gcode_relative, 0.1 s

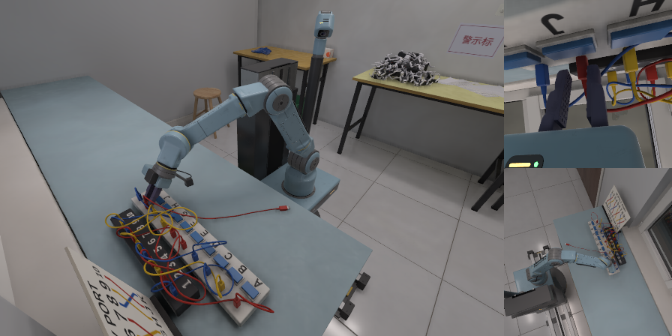R -81 -633 53, 0 -62 -78, 100 0 0, 19. Base. Camera 478 -782 555, -55 58 -60, 72 70 2

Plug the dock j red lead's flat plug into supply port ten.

G91 G1 X0.2 Y10.4 Z12.8 A0.5 B-0.3 C0.0 S18.9
